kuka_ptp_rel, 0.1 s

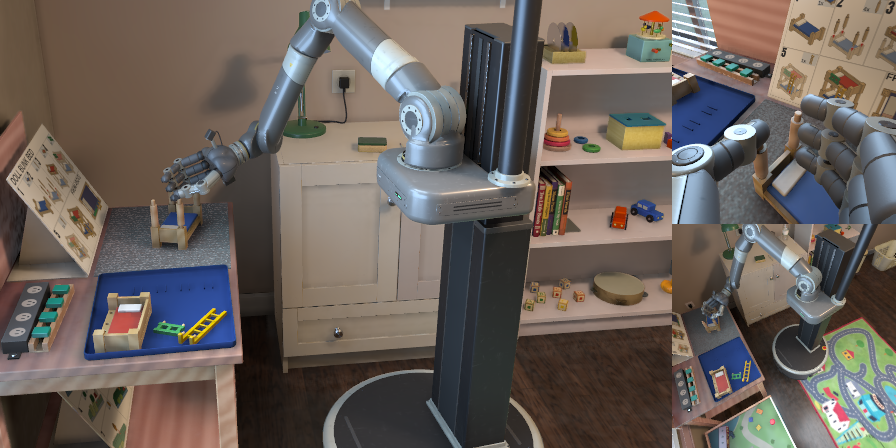R joints 69 57 17 103 72 63 -86, 605 -349 157, 90 29 -34, 31 -95 0, 27, tips 0 -26 176, 30 24 178, 0 24 178, -30 24 178. Torso joints 773. Base. Camera 736 1561 933, -25 -87 -42, -96 28 1

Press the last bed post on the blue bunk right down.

PTP_REL {A1 -0.06, A2 0.79, A3 -0.05, A4 -0.45, A5 0.07, A6 -0.03, A7 -0.38}
GRIP(27.6)
